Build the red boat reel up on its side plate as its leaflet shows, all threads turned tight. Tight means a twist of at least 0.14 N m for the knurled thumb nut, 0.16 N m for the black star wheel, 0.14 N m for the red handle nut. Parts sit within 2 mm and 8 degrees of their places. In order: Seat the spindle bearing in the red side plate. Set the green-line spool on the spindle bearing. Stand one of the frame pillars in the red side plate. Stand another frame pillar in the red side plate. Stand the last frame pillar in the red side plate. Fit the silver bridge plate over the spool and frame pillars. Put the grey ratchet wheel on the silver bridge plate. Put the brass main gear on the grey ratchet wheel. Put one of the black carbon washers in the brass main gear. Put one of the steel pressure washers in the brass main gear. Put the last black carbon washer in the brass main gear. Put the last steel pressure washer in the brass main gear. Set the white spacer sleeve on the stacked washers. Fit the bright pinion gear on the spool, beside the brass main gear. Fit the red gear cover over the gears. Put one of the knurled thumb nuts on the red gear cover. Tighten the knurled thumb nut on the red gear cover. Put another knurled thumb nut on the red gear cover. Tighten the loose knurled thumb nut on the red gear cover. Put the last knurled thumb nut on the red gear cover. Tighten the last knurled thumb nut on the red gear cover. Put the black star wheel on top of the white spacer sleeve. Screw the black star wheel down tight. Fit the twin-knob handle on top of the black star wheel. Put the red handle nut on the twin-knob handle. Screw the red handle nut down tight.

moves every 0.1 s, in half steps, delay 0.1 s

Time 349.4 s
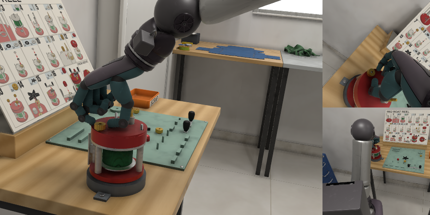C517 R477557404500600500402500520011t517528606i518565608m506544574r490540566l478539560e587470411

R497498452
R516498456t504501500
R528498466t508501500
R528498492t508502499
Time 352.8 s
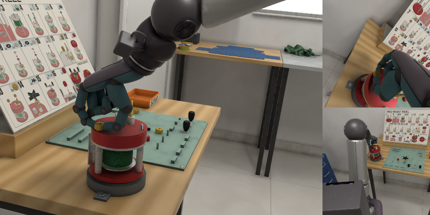C517 R479557400500600500410500543003t516534606i518560608m507544563r490542556l478541552e586470404

R504498501500518500500
R504498501500518500500
R504498501500520500500
R504496501500520500500
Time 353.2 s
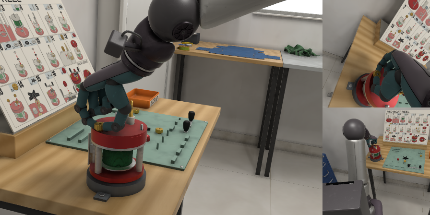C517 R479557400500600500414500551003t515534606i518560607m507545563r490543555l478542551e585470402

R504496501500520500500
R504498501500518500500
R503498503500518500500
R504498501500518500500
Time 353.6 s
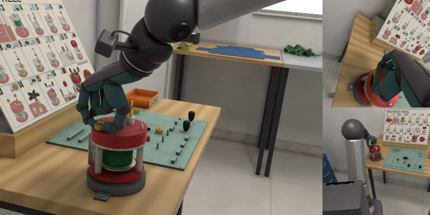C517 R479557400500600500420500559003t515535606i518560608m507545563r490543555l478541551e584471400

R504498501500520500500
R504498501500520500500
R504498501500520500500
R504498501500520500500t508521486
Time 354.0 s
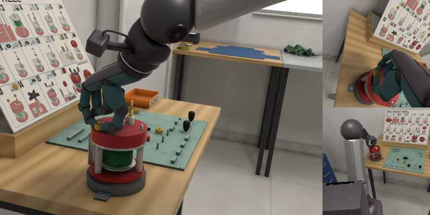C517 R479557400499600500426499567003t515535606i518560608m507545563r490543555l478541551e582471398

R506498503499530499500
R504498501499538499500
R504498501499532499500
hold
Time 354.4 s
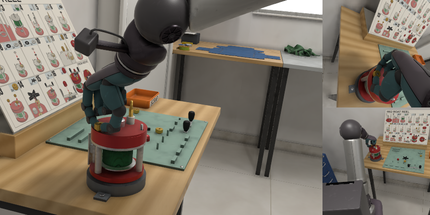C517 R479557400500600500436500577003t517534606i518560608m507545563r490543555l478541551e580473396

R504496501500510500500
hold
hold
hold
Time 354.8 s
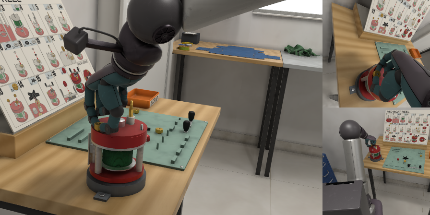C517 R479557400500600500443500582003t516534606i518560608m507545563r490543555l478541551e579473395

Rt504517491i503483490
Rt502506497i501493497
Rt500499500i500501500
Rt500496501i499503500
Rt500495501i499504499
Rt501494499i499504499m500499505r500498504l501499504
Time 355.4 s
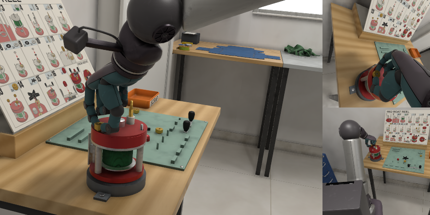C517 R479557400500600500443500582007t516532607i518562608m507545563r490543555l478541551e579473395

Rt501497499i499504499m500500506l500499503
Ri500502500m500500506r500498507l501498506
R501496501t500497500i499504500m500500506r500499504l500499503
R501476504m500499505l500500503
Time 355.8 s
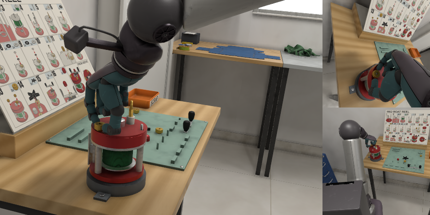C517 R479557400500600500443500582014t517527606i517567607m507544569r490541560l478540554e579473395

R501452510500496500500r500500502l500500502
R503432537500486500500r500500502
R507426569500474500500r500500502
R511442605500462500500m500500501r500500502l501500501
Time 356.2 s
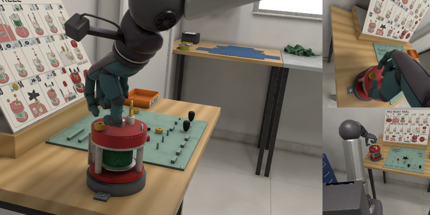C517 R479551401500600500441500581018t517524606i517570607m507543574r490541564l478539558e581472396

R514466627500454500500l501500501e551480560
R512490640500450500500e542486565
R514506644500448500500
R514518647501446501500r500499501
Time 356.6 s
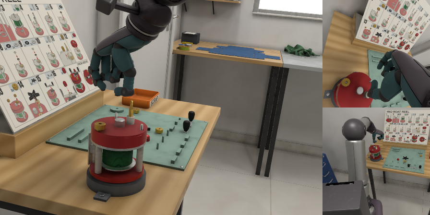C517 R480545418501600500425501566018t517524606i517570607m507543574r490541565l479539559e588469404

R515526649501446501500
R513532650500446503500
R513538650500446503500
R513540650500446503500
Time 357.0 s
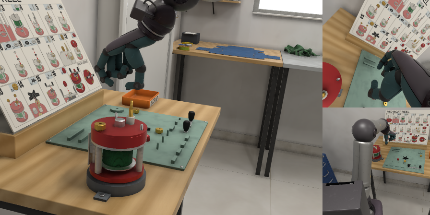C517 R482549440501600500410501543018t517524606i517570607m507543574r490540566l479539559e591469416

R515542649500446503500e508554644
R515544649500446503500
R515546649500446503500
R515548649500446503500
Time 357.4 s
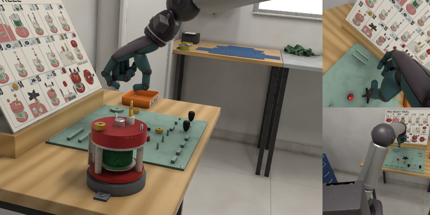C517 R484555463501600500401501515018t517524606i517570607m507543574r490540566l479539559e592476436

R515552646501446501500
R515556646501446501500
R514560641500446500500
R514562627499452501500
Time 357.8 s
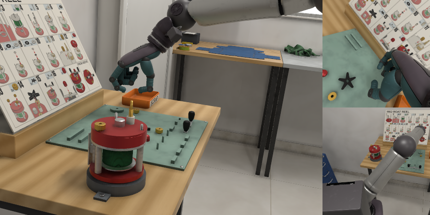C517 R486563485500600500401500486018t517524606i517570607m507543574r490540566l479539559e591492457

R514562608499460501500
R512556578500470500500
R510548550501480501500
R506532525
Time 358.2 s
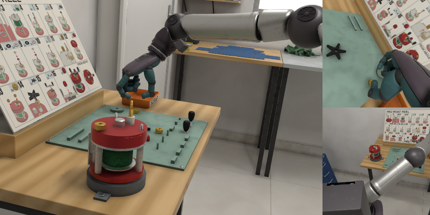C517 R487573504500600499407500464018t517524606i517570607m507543574r490540566l479539559e585511469

hold
hold
hold
hold
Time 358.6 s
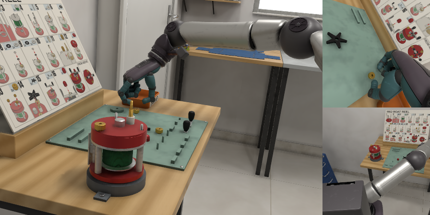C517 R488577507500600500409499460018t517524606i517570607m507543574r490540566l479539559e584516471

hold
hold
R501498496
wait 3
R501512499
R501528496501500499500
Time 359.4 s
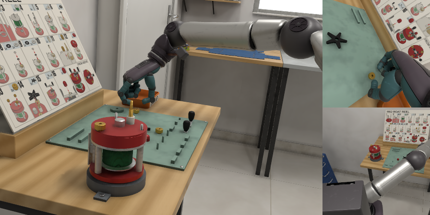C517 R488577507500600500408500460018t517524606i517570607m507543574r490540566l479539559e584516471

R501538496
R501534496
R503522497
hold
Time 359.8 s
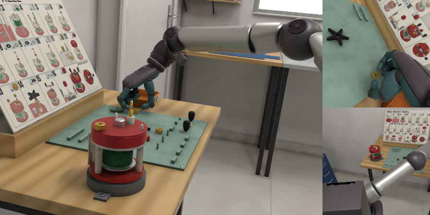C517 R488582506500600500409500460018t517524606i517570607m507543574r490540566l479539559e583517471

hold
R501500499t501505500i501495500
hold
hold
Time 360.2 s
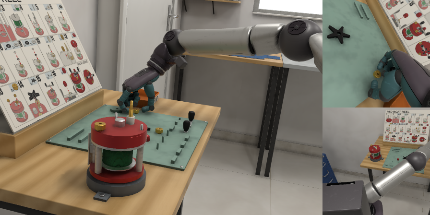C517 R488583506500600500408500460016t517525606i517569607m507543574r490540566l479539559e584518472

Ri500495500
hold
Rt500501500i500495500
Rt500503500i501495500
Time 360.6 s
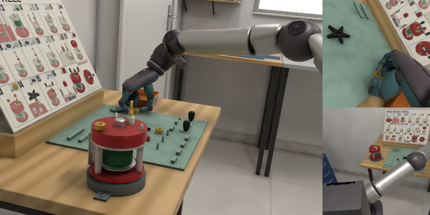C517 R488583506500600500409500460009t518529606i518563608m507543574r490540566l479539559e583518472

Ri501495500
Rt500500499i500499499
Rt500502499i500498498m500500498r500501498l500500499
Rt500504498i500497497m500500497r500500497l501500497
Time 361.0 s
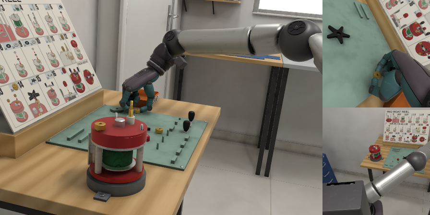C517 R488583506500600500408500460007t518530607i518560608m507543574r490540566l479539559e583518472

Rm500500497
Rt500504498i501495498m500500497r500500497
Rt500503499m500500497r500500497l500500498
Rm500500497l500500498
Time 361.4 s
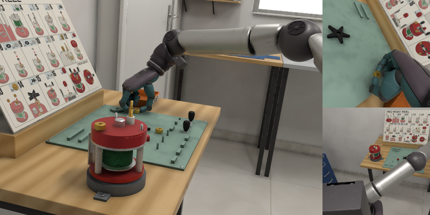C517 R488583506500600500408500460005t518532606i518560607m507543571r490540563l479539556e583518472

Ri501494498m500500497r500500497l500500498
Rm500500497l500501498
hold
Ri501495498m500500497r500501497l500501498
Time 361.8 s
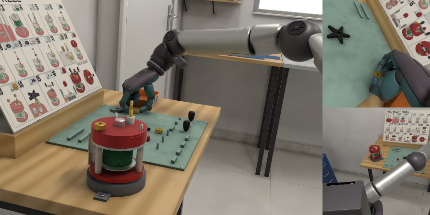C517 R488583506500600500408500460005t518532606i518560608m507543567r490540560l479540554e583518472

R503494497
R501480493
R501464482500498500500m500501498r500501499l500501499
R499448456500494500500
